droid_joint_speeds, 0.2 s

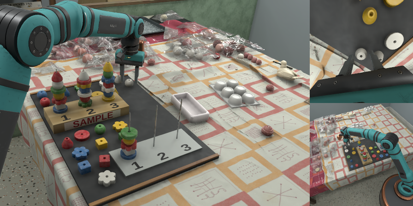R joints -47 29 78 0 73 -16, 657 634 41, 0 0 -100, -89 46 0, 47. Camera 337 -487 636, 31 80 -52, 94 -33 7

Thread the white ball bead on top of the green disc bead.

[0.00, 0.01, 0.04, 0.00, -0.05, 0.00, 0.58]
